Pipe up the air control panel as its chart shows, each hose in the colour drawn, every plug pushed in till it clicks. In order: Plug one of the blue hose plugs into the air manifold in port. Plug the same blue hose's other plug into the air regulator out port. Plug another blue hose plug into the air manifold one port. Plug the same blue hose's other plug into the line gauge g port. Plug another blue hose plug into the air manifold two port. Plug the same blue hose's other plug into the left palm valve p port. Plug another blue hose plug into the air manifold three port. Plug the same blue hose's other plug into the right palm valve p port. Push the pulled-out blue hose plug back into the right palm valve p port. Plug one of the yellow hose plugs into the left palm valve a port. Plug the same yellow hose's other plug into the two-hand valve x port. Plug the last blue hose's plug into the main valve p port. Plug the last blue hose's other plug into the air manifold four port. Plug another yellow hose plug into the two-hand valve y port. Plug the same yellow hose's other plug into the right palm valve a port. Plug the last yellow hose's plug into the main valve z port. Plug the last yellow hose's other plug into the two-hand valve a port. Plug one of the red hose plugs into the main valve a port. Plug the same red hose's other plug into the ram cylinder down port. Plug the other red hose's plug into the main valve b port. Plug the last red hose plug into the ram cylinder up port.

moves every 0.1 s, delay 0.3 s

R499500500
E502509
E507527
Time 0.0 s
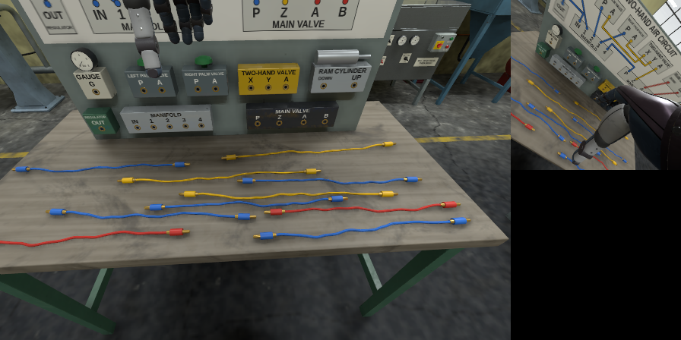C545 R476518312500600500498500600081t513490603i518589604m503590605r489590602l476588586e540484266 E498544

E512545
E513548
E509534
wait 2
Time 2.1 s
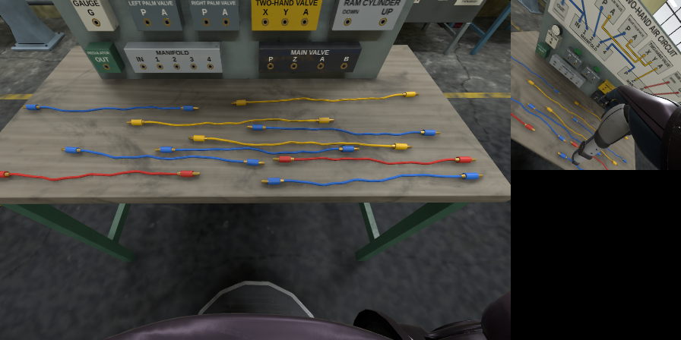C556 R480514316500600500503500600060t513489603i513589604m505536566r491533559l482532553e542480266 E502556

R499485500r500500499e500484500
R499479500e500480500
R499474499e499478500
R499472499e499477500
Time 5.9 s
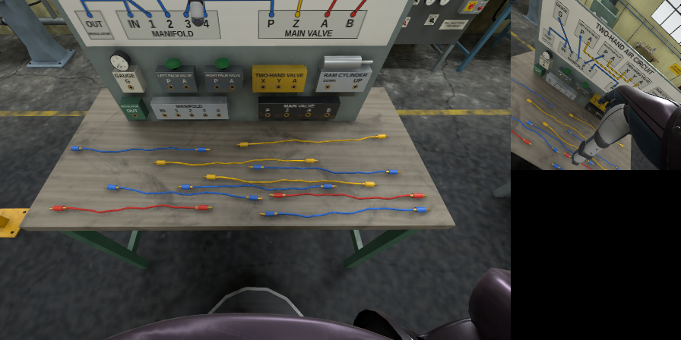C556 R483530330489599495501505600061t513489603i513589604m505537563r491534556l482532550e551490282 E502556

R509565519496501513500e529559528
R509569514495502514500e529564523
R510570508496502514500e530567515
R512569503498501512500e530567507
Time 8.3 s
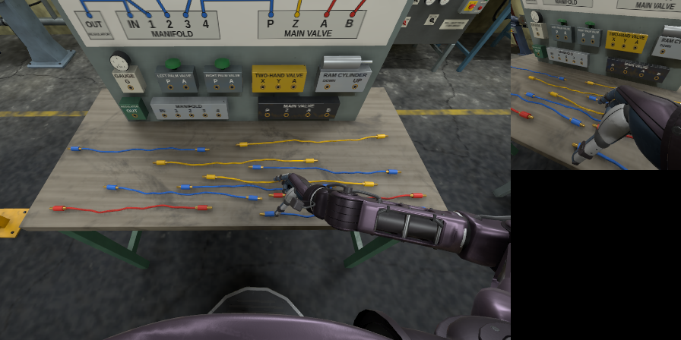C556 R511632319443582503502498600061t513489603i513589604m505537563r491534556l482532550e598586269 E502556

R498500499
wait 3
R512513501500499500500t500506501i500493500
R526527502500497499500t500510499i500485494
R532534501500497499500t500511495i500485489
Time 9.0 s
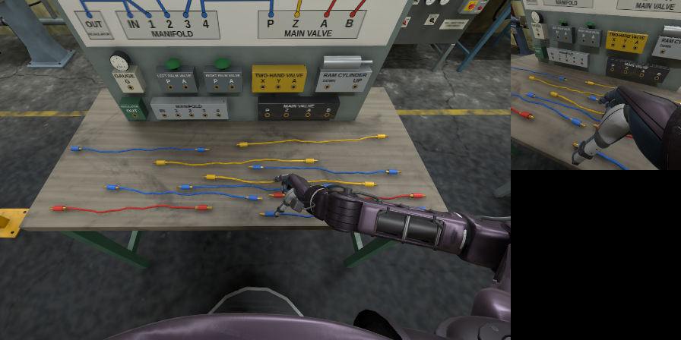C556 R511632318442582503502497600061t513489603i513589604m505537563r491534556l482532550e598586269 E502556

R526533501500497500500t500512488i500488488
R509532500500497500500t500511488i501490493
R493529499t500512492i501490498
R489519499t501511496i501495499
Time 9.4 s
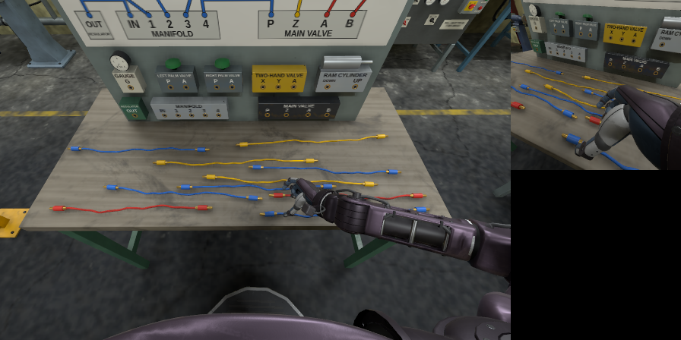C556 R519641319443582502499497600043t513500603i513573599m505537563r491534556l482532550e601585264 E502556

Rt500504499i500498499
Rt501509498i502489496m500500498r500500498l501501499
Rt500501500i500499500m500500499r500501500l501500500
Rt501501500r500500501
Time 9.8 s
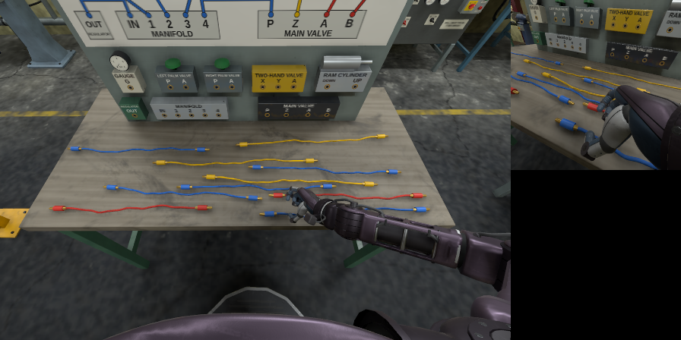C556 R520652318443582500496498600022t513514591i514562592m505537563r491534556l482532550e599590263 E502556

R493503499m500500501r500500501
R483508498500502500500
R477513497500504500500
R476515497500504500500
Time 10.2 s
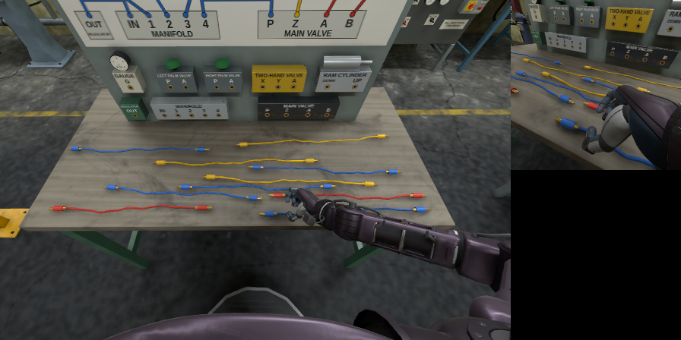C556 R520652319443582500497497600017t514519590i514559591m505537562r492534556l482533550e598590263 E502556

R479515498500503500500e484519502
R485515498500502500500e487514502
R491513499
R495513499500501499500
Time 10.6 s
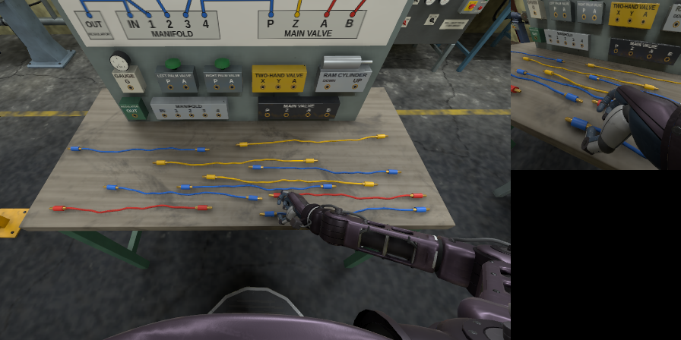C556 R513657318443582502500497600018t514518590i514561591m505537562r492534556l482532550e593598263 E502556

R496510499
hold
hold
Rt499500500l500501500
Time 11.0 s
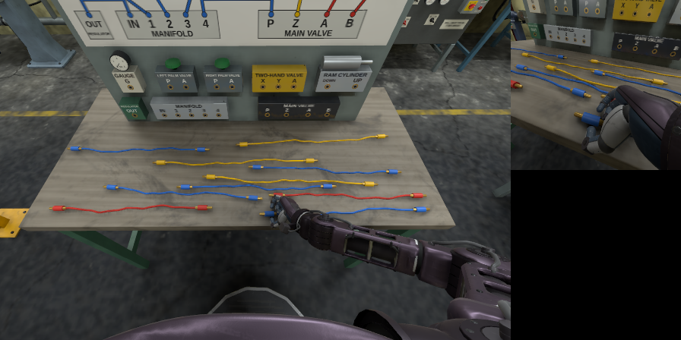C556 R508662318443582503502497600018t514518590i514561591m505537562r492534556l482532550e589602264 E502556

hold
R499501500
R499499500t500505500i501495500l500500501
hold
